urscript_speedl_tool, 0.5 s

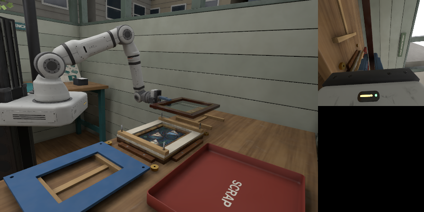R 68 241 1001, 77 -1 -63, -1 -100 1, 17. Base. Camera 351, 1 26 97, 100 -5 0

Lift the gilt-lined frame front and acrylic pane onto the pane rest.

speedl(in_tool([0.219, -0.001, -0.020, -0.02, 0.00, 0.01]), a=5)
rq_move(255)
set_base([0.000, 0.000, 0.000])
